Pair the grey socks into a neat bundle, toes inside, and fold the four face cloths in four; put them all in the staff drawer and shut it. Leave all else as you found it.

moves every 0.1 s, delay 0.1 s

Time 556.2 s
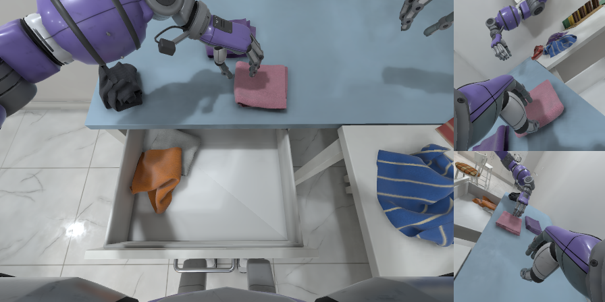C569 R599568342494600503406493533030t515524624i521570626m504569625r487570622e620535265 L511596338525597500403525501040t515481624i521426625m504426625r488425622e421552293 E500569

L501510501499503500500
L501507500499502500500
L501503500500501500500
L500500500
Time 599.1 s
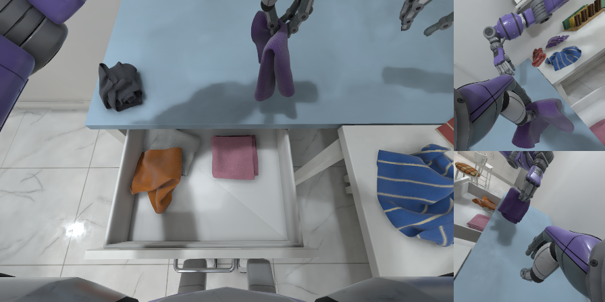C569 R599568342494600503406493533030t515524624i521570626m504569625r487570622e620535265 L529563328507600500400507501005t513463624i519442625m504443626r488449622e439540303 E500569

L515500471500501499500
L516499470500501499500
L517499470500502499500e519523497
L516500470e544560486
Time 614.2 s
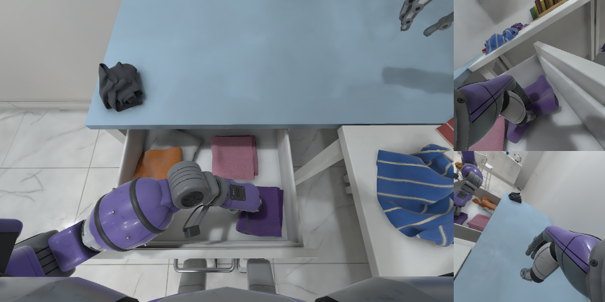C569 R599568342494600503406493533030t515524624i521570626m504569625r487570622e620535265 L514639260509599490401509495005t513463624i519442625m504443626r488449622e420595231 E500569

L493502500
L495501500
hold
L499500500
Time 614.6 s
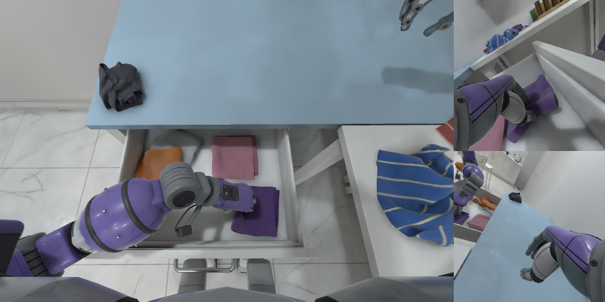C569 R599568342494600503406493533030t515524624i521570626m504569625r487570622e620535265 L511639260510599490401510495005t513463624i519442625m504444626r488449622e418594231 E500569

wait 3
Lt505474489i501514495m500507496r499498500
Lt503493496i502502498m500497498r499490500
Lt502509500i502491500m500489499r500485500
Lt501513500i501489500m501488500r501488500
Lt501513500i501489500m500489500r501491499
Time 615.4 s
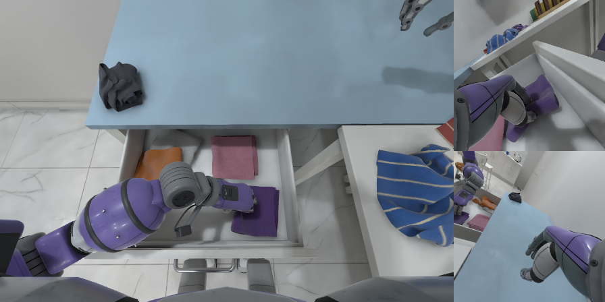C569 R599568342494600503406493533030t515524624i521570626m504569625r487570622e620535265 L511639260510599490401510495016t515467624i521437625m504436625r487437622e418594231 E500569

Lt500508500i500495500m500496500r500495500
Lt500502500i500499500
Lt500499500
Lr500499500
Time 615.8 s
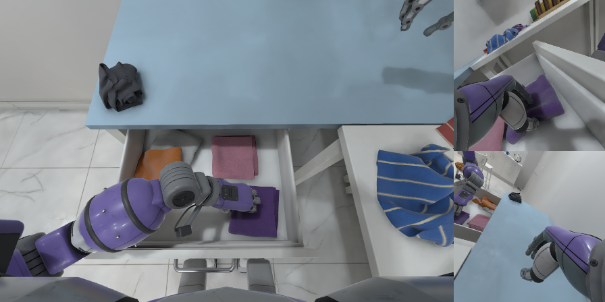C569 R599568342494600503406493533030t515524624i521570626m504569625r487570622e620535265 L511639260510599490401510495031t515476624i521430625m504430625r488430622e418594231 E500569

hold
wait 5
L500495500
L499489500e496498504
L498484502
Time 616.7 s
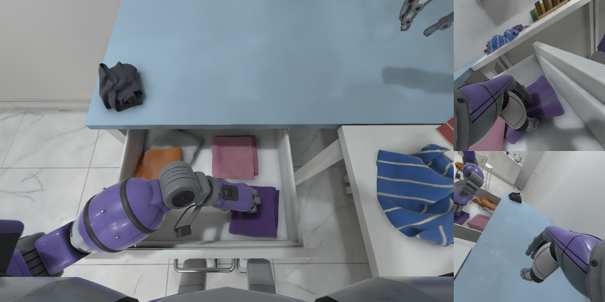C569 R599568342494600503406493533030t515524624i521570626m504569625r487570622e620535265 L511637260510599490401510495031t515476624i521430625m504430625r488430622e417593232 E500569

L498481504500500499500
L499480509501499498500
L500481516502499498500
L501483524502499497500
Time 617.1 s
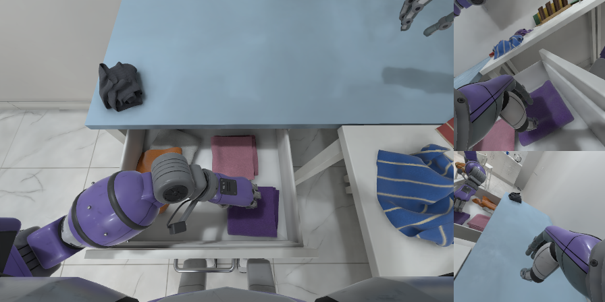C569 R599568342494600503406493533030t515524624i521570626m504569625r487570622e620535265 L511629264512599492401512494031t515476624i521430625m504430625r488430622e416592235 E500569

L502484530502499497500
L501485531502499497500e502498522
L500484529503499497500e500496521
L499482525503499498500
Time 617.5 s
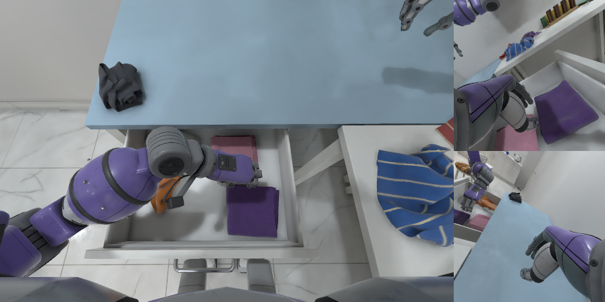C569 R599568342494600503406493533030t515524624i521570626m504569625r487570622e620535265 L511621277517598495402517493031t515476624i521430625m504430625r488430622e417592243 E500569

L500479520502499498500
L500475517502499497500
L500473515502498497500
L499472515502498497500
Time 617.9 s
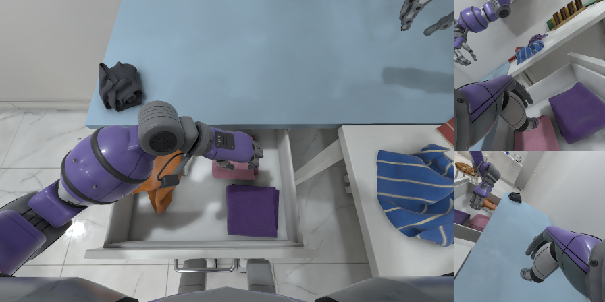C569 R599568342494600503406493533030t515524624i521570626m504569625r487570622e620535265 L511611285521598499402521492031t515476624i521430625m504430625r488430622e418590249 E500569

L499472514502499498500
L500472515502499498500
L500473516502498497500e501493517
L498475516501498497500
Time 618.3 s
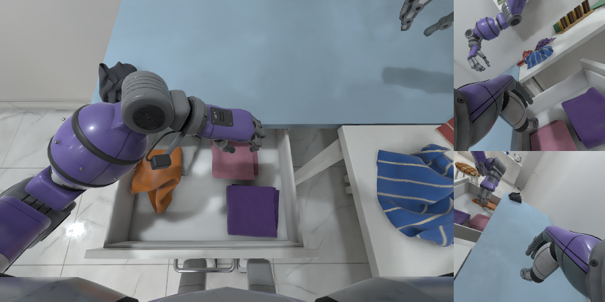C569 R599568342494600503406493533030t515524624i521570626m504569625r487570622e620535265 L511599291524597502404525491031t515476624i521430625m504430625r488430622e418588256 E500569

L496475517500498498500
L495476517500497498500
L494476518500497498500
L493476519500497498500
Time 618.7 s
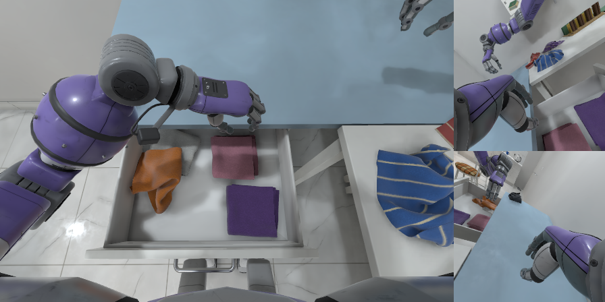C569 R599568342494600503406493533030t515524624i521570626m504569625r487570622e620535265 L509588299527596504405528487031t515476624i521430625m504430625r488430622e419585263 E500569

L492477519501497498500
L492479517501498498500
L492483515500498498500
L494487512
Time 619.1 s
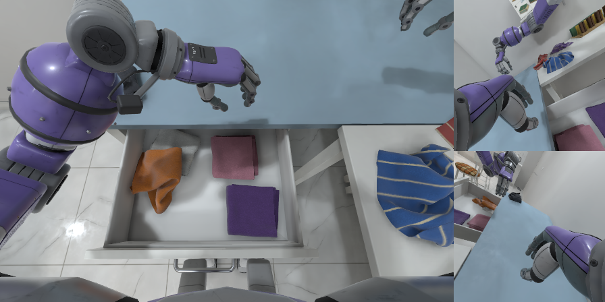C569 R599568342494600503406493533030t515524624i521570626m504569625r487570622e620535265 L506579307530595505406531484031t515476624i521430625m504430625r488430622e418581268 E500569

L496491508500499499500
L498495504
L499499501
hold
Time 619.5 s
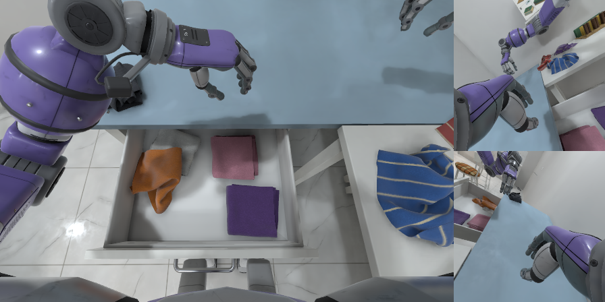C569 R599568342494600503406493533030t515524624i521570626m504569625r487570622e620535265 L505576309531595506407532483031t515476624i521430625m504430625r488430622e418580269 E500569

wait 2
L500500499
L501499498500501499500
L501498497500503498500e497497501
L502497496499505497500e495496501
L502495495499506496500e495496500
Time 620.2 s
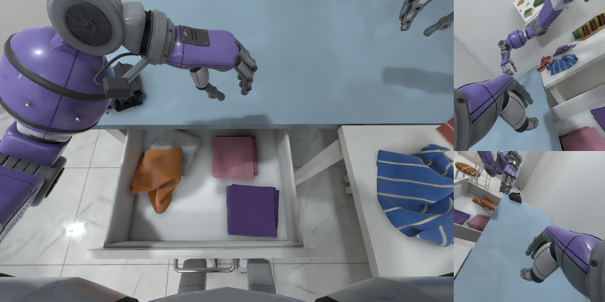C569 R599568342494600503406493533030t515524624i521570626m504569625r487570622e620535265 L505576308533594504407533486031t515476624i521430625m504430625r488430622e417579269 E500569

L502493493499507494500e495497500
L503492492499508493500e494497499
L503490491499508491500e493496499
L502487491499509489500e492495499
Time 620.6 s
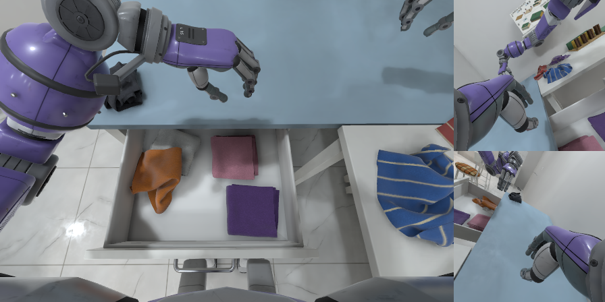C569 R599568342494600503406493533030t515524624i521570626m504569625r487570622e620535265 L507572304542591499409542495031t515476624i521430625m504430625r488430622e414578269 E500569

L501484491498509488500e492494499
L501481493498508486500e491493499
L500478495497507485500e491493498
L498475497497506483500e490493498
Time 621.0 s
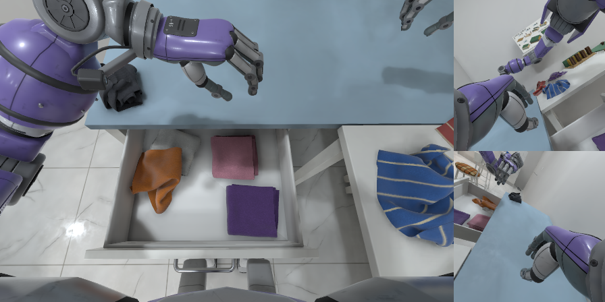C569 R599568342494600503406493533030t515524624i521570626m504569625r487570622e620535265 L508565301558581491419558505031t515476624i521430625m504430625r488430622e410575269 E500569

L496471501497504481500e489492497
L494470505496501480500e489492497
L492465510496498479500e488490497
L490463516497495479500e488490497
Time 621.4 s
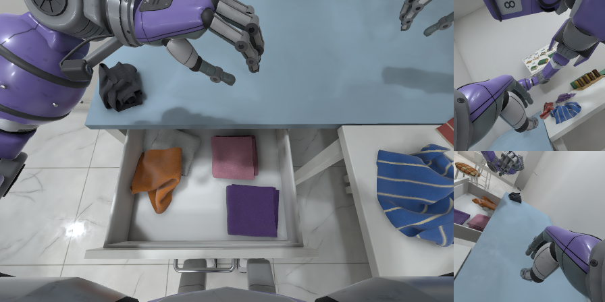C569 R599568342494600503406493533030t515524624i521570626m504569625r487570622e620535265 L507551301578561485439579505031t515476624i521430625m504430625r488430622e405571268 E500569

L488461523497492478500e489489498
L485460531497488478500e489488498
L481461537496484480500e489488498
L477466541495481483500e489488497
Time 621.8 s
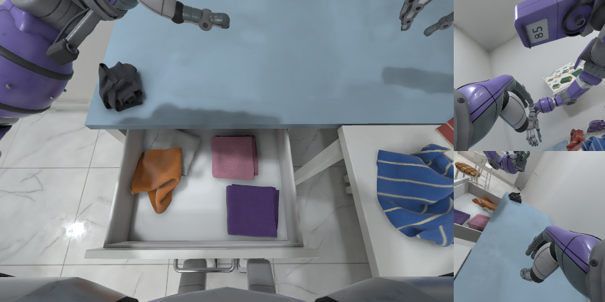C569 R599568342494600503406493533030t515524624i521570626m504569625r487570622e620535265 L501533313594533496466594494031t515476624i521430625m504430625r488430622e400565267 E500569

L473471546494479485500e489488497
L470477549492478487500e490487497
L467483551490476490500e490487496
L464491552489475494500e490487496
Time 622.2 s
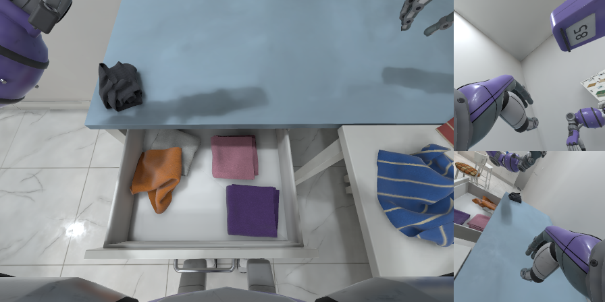C569 R599568342494600503406493533030t515524624i521570626m504569625r487570622e620535265 L489520334596514523491597478031t515476624i521430625m504430625r488430622e395559266 E500569

L461500553488474499500e491488496
L459509555487472505500e493489498
L458518553486472512500
L460527543484476518500e495490499
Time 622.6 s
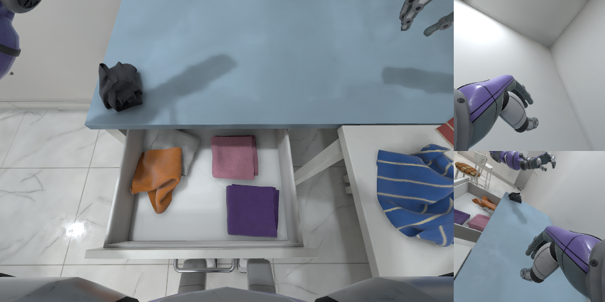C569 R599568342494600503406493533030t515524624i521570626m504569625r487570622e620535265 L471521358580523555502591459031t515476624i521430625m504430625r488430622e392553265 E500569

L462532532483481521500e495490499
L468535518482488523500e496490499
L472535507481495523500e496490499
L477533496482502522500e496490499
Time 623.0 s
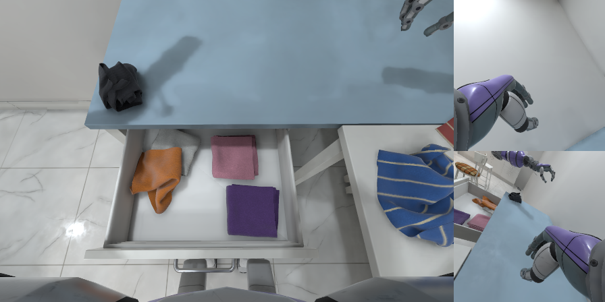C569 R599568342494600503406493533030t515524624i521570626m504569625r487570622e620535265 L455537370552560561487576436031t515476624i521430625m504430625r488430622e390548265 E500569

L484529486483508520500e495490498
L488522480486512518500e495488498
L491517475487516516500e496490498
L494512471489518514500e497491499
